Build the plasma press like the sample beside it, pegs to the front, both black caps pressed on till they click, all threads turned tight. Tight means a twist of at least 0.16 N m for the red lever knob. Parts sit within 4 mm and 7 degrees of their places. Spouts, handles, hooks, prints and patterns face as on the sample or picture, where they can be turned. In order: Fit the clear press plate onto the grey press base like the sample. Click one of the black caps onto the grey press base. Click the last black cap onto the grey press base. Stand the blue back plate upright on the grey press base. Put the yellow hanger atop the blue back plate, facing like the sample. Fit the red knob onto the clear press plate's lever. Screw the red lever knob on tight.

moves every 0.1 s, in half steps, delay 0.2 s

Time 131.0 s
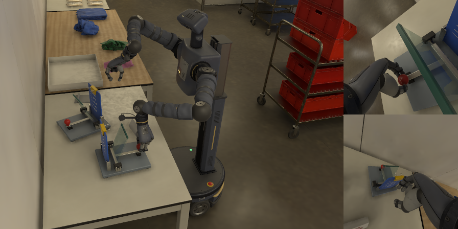C534 R435716653498600500401498511030t515524624i524569625m506569625r490540566l479539560e457664731 L474775582490594533474465590027t515476625i524433626m506434625r490459558l479460553e548706566

L493500502500610500500t503470490i498517495m500512495
L492500504500608500500r499499499l500499499
Re502500501 L494500506500608500500r499498499e523494499
L496500505502608501500t502473491i498516495m499511496e519494500
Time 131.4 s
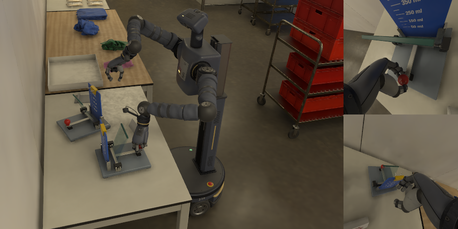C534 R435716653498600500401498511030t515524624i524569625m506569625r490540566l479539560e457664731 L473775582518594529548466581027t515475625i524432626m506434625r490458556l478459551e554707565

L498500508502608501500t503470490i498518495m499512495
L500500508500610500500
L501500509500610500500
L503500509500608500500i497518494m500513495
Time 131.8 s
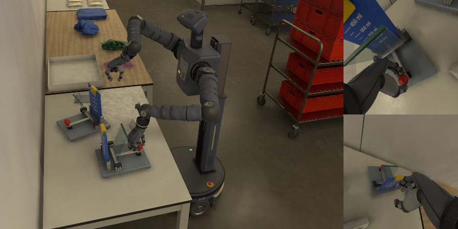C534 R435716653498600500401498511030t515524624i524569625m506569625r490540566l479539560e457664731 L473775582533594507592466520027t515475625i525432626m506434625r490457556l478458551e556706565

L505500510501608498500e485498500
Re496508501 L507500511503610499500e479496502
L508500509503610499500e474500502
L510500507501608498500e472504502
